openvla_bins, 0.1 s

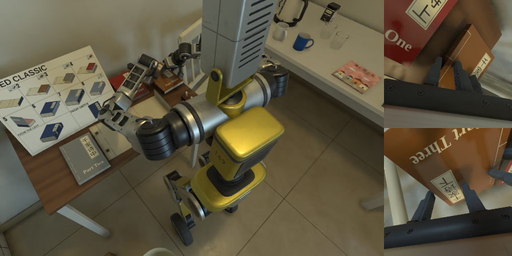R -134 -316 1158, -49 19 85, -80 29 -53, 54. L -213 -260 1117, -8 10 99, 36 -92 12, 25. Base. Camera 821, 6 -57 -82

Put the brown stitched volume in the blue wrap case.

128 128 128 128 128 128 121 128 128 128 128 128 128 53 128 128 128
